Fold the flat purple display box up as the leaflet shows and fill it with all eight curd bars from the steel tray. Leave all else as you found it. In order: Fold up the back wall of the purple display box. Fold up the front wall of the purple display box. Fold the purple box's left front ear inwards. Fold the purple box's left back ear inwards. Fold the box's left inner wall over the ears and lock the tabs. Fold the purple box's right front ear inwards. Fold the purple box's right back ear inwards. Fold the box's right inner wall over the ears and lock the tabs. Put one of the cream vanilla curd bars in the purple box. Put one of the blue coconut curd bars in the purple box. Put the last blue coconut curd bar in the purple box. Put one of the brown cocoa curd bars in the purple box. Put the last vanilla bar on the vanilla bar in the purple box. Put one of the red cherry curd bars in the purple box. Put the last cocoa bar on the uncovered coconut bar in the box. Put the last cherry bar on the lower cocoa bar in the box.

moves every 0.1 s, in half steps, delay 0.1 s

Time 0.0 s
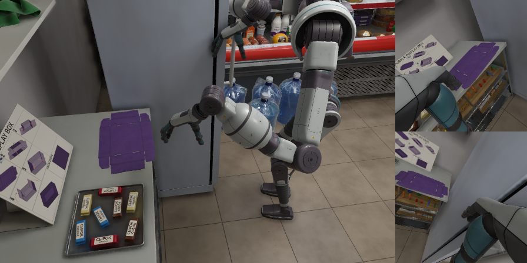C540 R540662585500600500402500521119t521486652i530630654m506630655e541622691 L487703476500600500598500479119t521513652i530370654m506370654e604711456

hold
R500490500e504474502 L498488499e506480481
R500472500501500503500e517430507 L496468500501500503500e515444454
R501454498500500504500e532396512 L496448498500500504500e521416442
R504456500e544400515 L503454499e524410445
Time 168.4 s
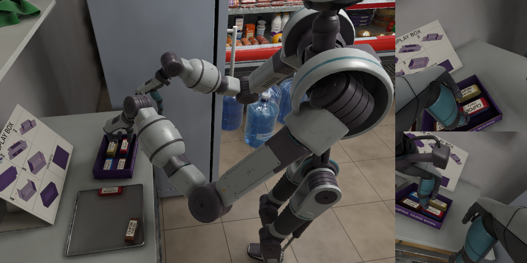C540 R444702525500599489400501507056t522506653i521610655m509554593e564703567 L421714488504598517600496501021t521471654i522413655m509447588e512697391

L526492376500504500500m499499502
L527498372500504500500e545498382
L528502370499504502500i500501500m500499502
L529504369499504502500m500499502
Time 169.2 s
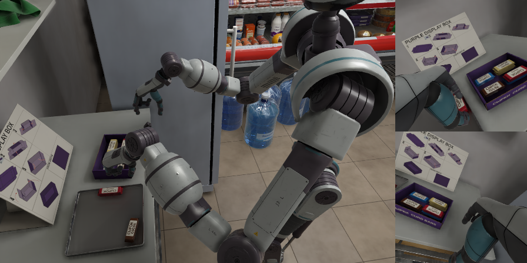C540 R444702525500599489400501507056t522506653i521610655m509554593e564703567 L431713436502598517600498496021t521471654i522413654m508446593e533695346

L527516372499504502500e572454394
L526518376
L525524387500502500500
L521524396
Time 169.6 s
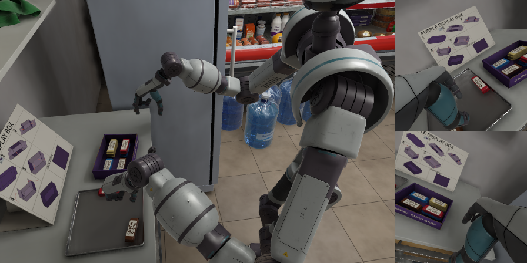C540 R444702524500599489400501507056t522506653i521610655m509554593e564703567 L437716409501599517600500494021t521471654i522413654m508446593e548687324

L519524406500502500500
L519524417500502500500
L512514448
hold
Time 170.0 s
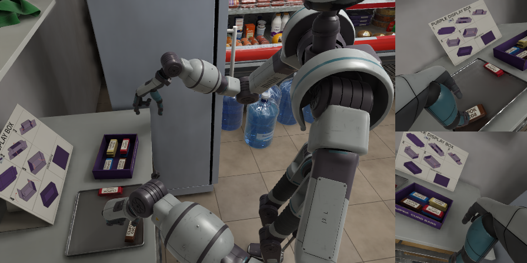C540 R444702525500599489400501507056t522506653i521610655m509554593e564703567 L441721389502598517600500492021t521471654i522413654m508446593e560678311

hold
hold
hold
L506510516
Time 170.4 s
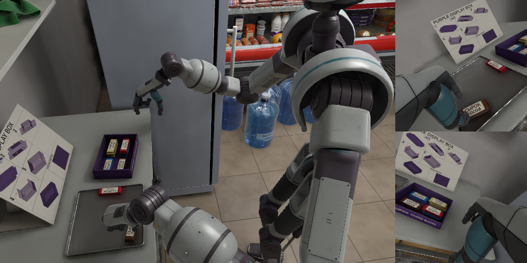C540 R444702525500599490400501507056t522506653i521610655m509554593e564703567 L442722387502598517600500492021t521471654i522413654m508446593e562676310

L511518529
L511526529
L504526515499500502500
L501528507
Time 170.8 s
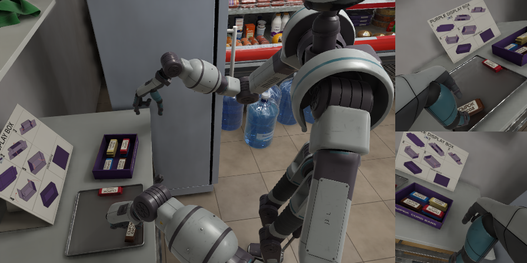C540 R445702525500599490400501507056t522506653i521610655m509554593e564703567 L443725391502598517600500492021t521471654i522413654m508446593e562679312

L500524500
L498514499
L496504500
L493500501
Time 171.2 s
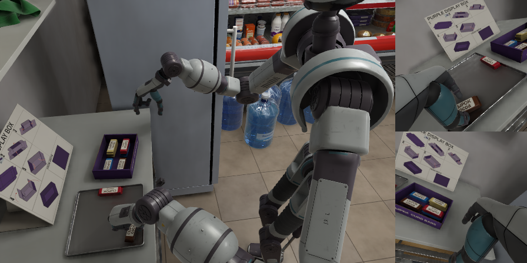C540 R444702525500599490400501507056t522506653i521610655m509554593e564703567 L443729392501599517600500492021t521471654i522413654m508446593e563682313

L493500501
hold
L498500499
hold
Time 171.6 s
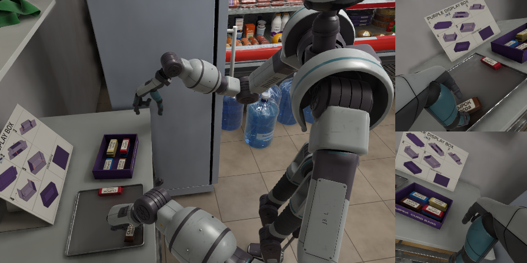C540 R444702525500599490400501507056t522506653i521610655m509554593e564703567 L442729392501599517600500492021t521471654i522413654m508446593e562682314

hold
L502502501
L504506500501500498500
L506514501
L504518500
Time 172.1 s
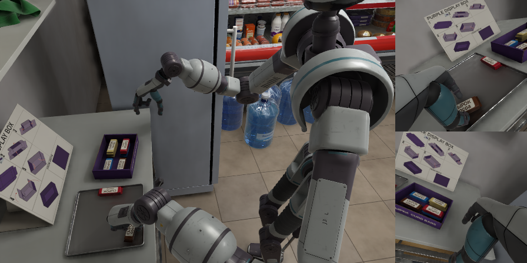C540 R444702525500599490400501507056t522506653i521610655m509554593e564703567 L442730392501598517600500492021t521471654i522413654m508446593e562682314

hold
hold
hold
hold
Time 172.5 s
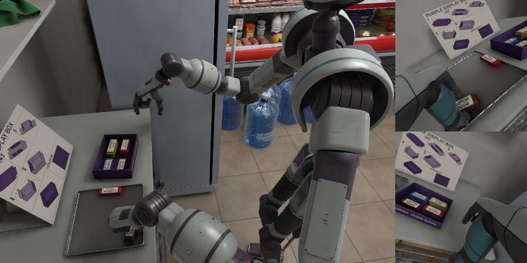C540 R444702525500599490400501507056t522506653i521610655m509554593e564703567 L443732392502598517600500492021t521471654i522413654m508446593e563683314

Lt500497499
Lt500493499i500504500
Lt500494500
Li500504500
Lt500497500i501504500
Lt500496500i501504500
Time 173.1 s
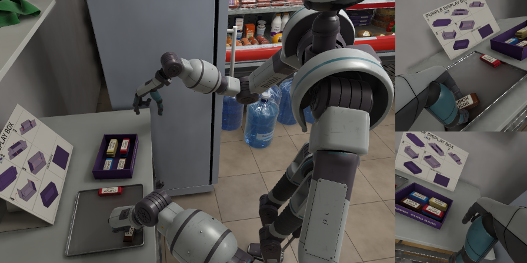C540 R444702525500599490400501507056t522506653i521610655m509554593e564703567 L443732392502598517600500492014t521466653i523416655m508446593e563683314

Lt500498499i500502499
Lt500496499i500503499m500500497
Lm500501496
Lt500495499i500504499
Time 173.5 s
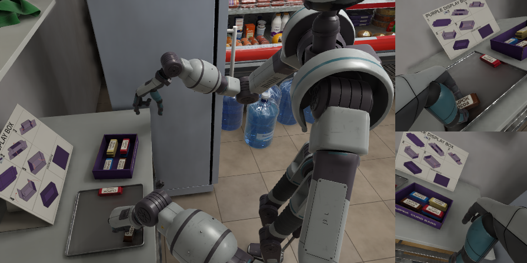C540 R444702525500599490400501507056t522506653i521610655m509554593e564703567 L443732392502598517600500492013t521465653i523417654m508446593e563683314

Lm500500496
Lm500500496
Lm500500496
L500498500
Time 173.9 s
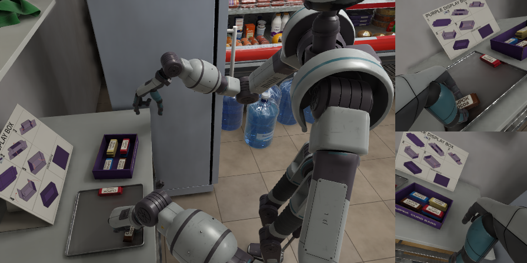C540 R444702525500599490400501507056t522506653i521610655m509554593e564703567 L443732392502598517600500492012t521464653i523418654m509446587e563683314

L500484500t501495499m500499498
L500468500
L498456504
L496452509500498500500
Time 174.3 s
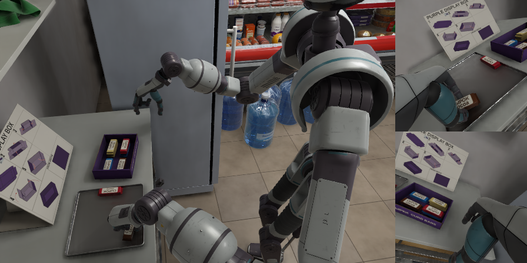C540 R444702525500599490400501507056t522506653i521610655m509554593e564703567 L443729392501598517600500492012t521464653i523417654m509446584e562682313

L489444521
L482438536501498503500
L471448562500498504500
L461464585500498504500
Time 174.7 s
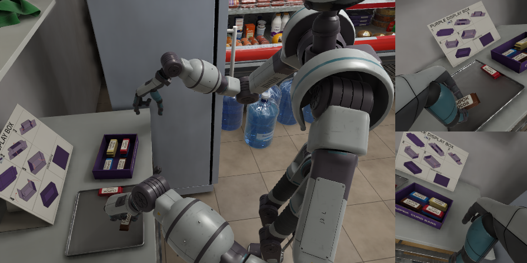C540 R445702525500599490400501507056t522506653i521610655m509554593e564703567 L441718396500598518600501493012t521464653i523417654m509446584e557681315

L453478604500496504500
L448486610499496506500
L446492614499496506500
L446496614499496506500
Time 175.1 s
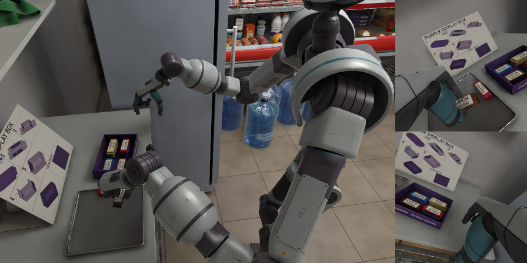C540 R444702525500599490400501507056t522506653i521610655m509554593e564703567 L432712416497598518600504496012t521464653i523417654m509446584e543690331

L447498617499496506500e432528601
L448502615499496506500e437522599
L449502611501496507500e446518599
L452506606501496507500e453516597
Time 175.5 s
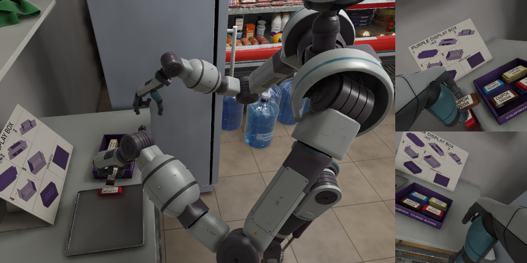C540 R444702525500599490400501507056t522506653i521610655m509554593e564703567 L420711440492598517600508499012t521464653i523417654m509446584e529696352

L456506596499496506500e460510587
L461512584499496506500
L467520571499498506500
L472526560500498504500
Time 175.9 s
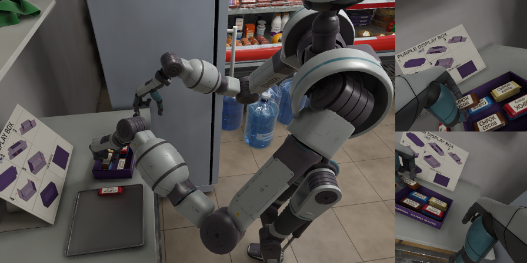C540 R444703525500599490400501507056t522506653i521610655m509554593e564703567 L411712460488598517599512501012t521464653i523417654m509446584e519698371

L482520536
hold
L501502498501500503500
hold
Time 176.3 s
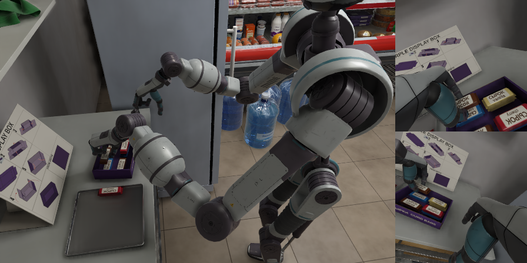C540 R444702525500599490400501507056t522506653i521610655m509554593e564703567 L407716469487598517599513502012t521464653i523417654m509446584e517699379

hold
L499524502
L499544502
L499548502
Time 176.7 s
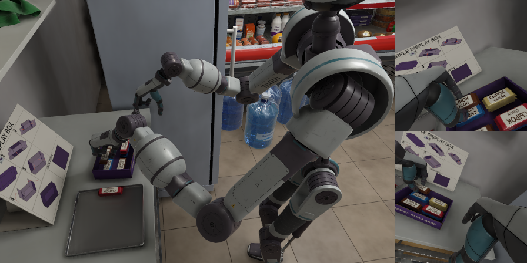C540 R444702525500599490400501507056t522506653i521610655m509554593e564703567 L407717469486597517599514502012t521464653i523417654m509446584e518699379

L496532500
L496526498
L496526498
L498514499
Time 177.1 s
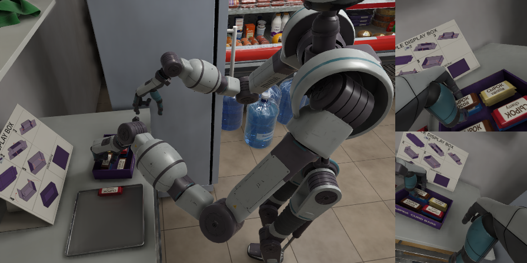C540 R444702525500599490400501507056t522506653i521610655m509554593e564703567 L406725469486597517599514502012t521464653i523417654m509446584e520701380

hold
hold
L500502500
hold
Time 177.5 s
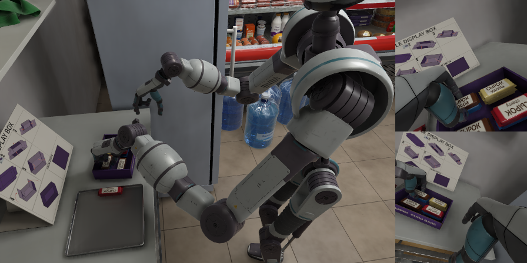C540 R444702525500599490400501507056t522506653i521610655m509554593e564703567 L406727469486597517599514502012t522464653i523417654m509446584e521702380

hold
Lt500498500i500502500e496496494
L500502500498500499500t500501500i500501500
Li500499500
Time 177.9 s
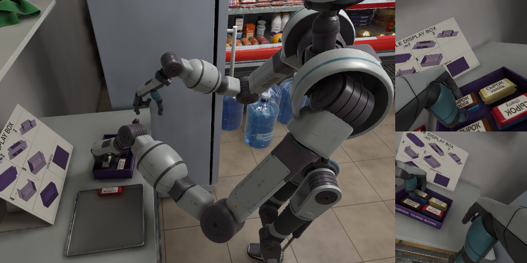C540 R445702525500599490400501507056t522506653i521610655m509554593e564703567 L406727469486597517599514502012t522464653i523417654m509446584e520702379

L500498500t500501500
L503482499t500501500i500499500
L504464500t500502500i500499500
L507450499500498500500t500503500i499497500
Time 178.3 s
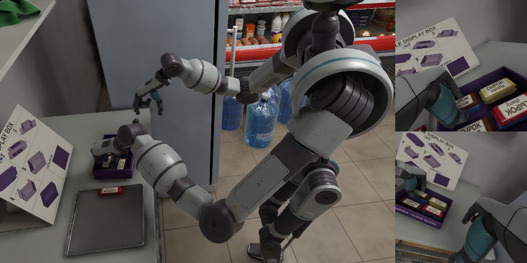C540 R444703525500599490400501507056t522506653i521610655m509554593e564703567 L406726469486598517599514502014t521465653i523415655m509446584e520701379

L509446495500494500500t500505500m500500503
L513448484503478499500i500499500m500499504
L518454473503460497500m500500503
L521470466504448495500m500500503e507512529
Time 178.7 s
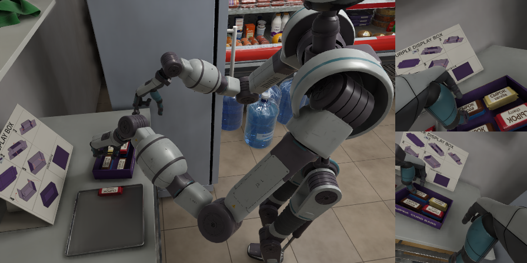C540 R444702525500599490400501507056t522506653i521610655m509554593e564703567 L408716467485597517599514509020t521470653i522413655m509446586e519700380

L521484461502444496500m500500503
L520496459502442496500
L518504458502442494500m500500503
L517504457502442494500
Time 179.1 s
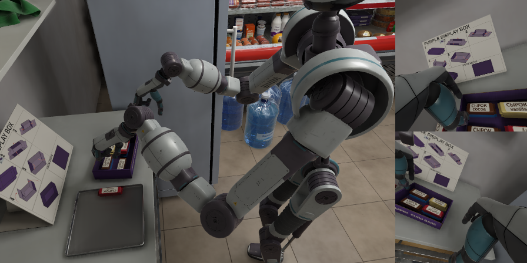C540 R445702525500599490400501507056t522506653i521610655m509554593e564703567 L412711459482597514589510545021t521470653i523413655m509445590e521703386

L518506458502442496500m500500502
L518508458502442496500m500500502e500504541
L518510458500442496500e496502540
L517512457501442494500e497500542
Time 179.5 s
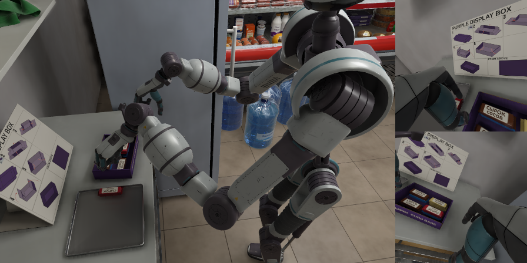C540 R444702525500599490400501507056t522506653i521610655m509554593e564703567 L416712450480597509563506577021t521470653i523413655m509446592e523706395

L517516457502442494500e513510571
L515520454502442496500e537522614
L520528454502444496500e550522640
L523538453501444494500e544510635
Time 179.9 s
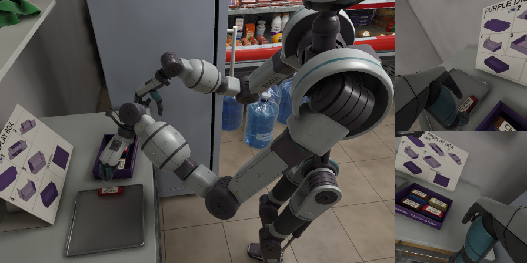C540 R444702524500599490400501507056t522506653i521610655m509554593e564703567 L418714440480598504528502596021t521470653i523413655m509446593e526708409

L521540452500444496500e530496611
L514532467497462497500e516494568
L506516485496484498500
L502502496
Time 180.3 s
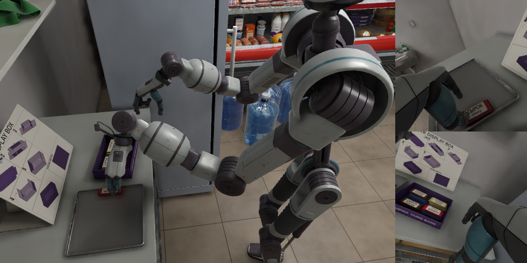C540 R445703525500599490400501507056t522506653i521610655m509554593e564703567 L422721431483598500493499600021t521470653i523413655m509446593e533709431

hold
hold
hold
L479508508e482492492
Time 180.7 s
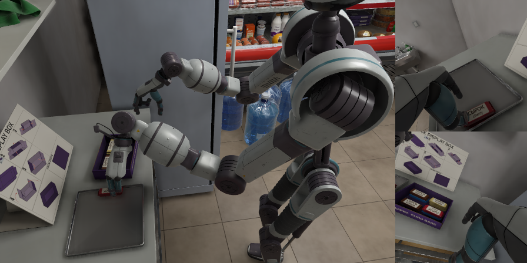C540 R445702525500599490400501507056t522506653i521610655m509554593e564703567 L423721431483598498491500600021t521470653i523413655m509446593e533709432

L462516516e466482483
L461522514e463482475
L473526508e474490474
L487528505e487500475
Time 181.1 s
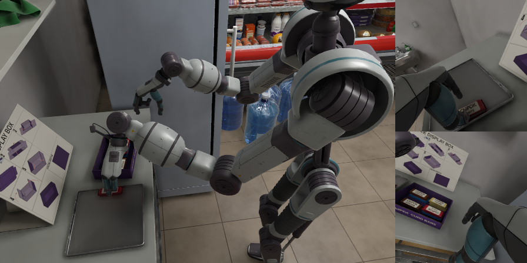C540 R444702525500599490400500507056t522506653i521610655m509554593e564703567 L417724433483598497491501600021t521470653i523413655m509446593e528706429

L497524501502500501500e496504479
L501512494e500504480
L501504487e500504480
L502502481e502504481
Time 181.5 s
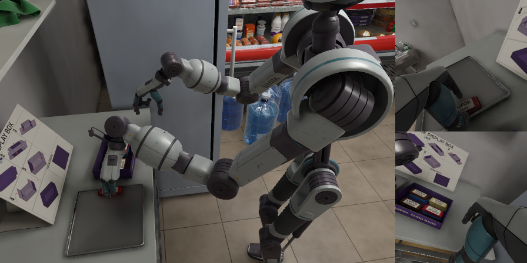C540 R444702525500599490400501507056t522506653i521610655m509554593e564703567 L415729433483598498491501600021t521471653i523413655m509446593e526706425

L502502479e503504484
hold
hold
L500500500
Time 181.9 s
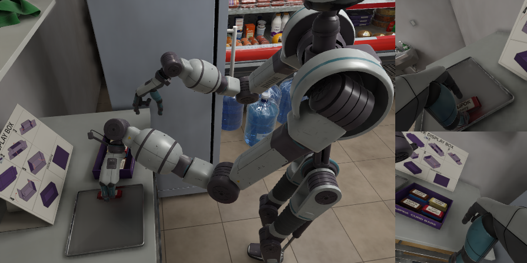C540 R444702525500599490400501507056t522506653i521610655m509554593e564703567 L416729430483598498491500600021t521471653i523413655m509446593e526707421

hold
hold
L500502500
L500506500e499502487
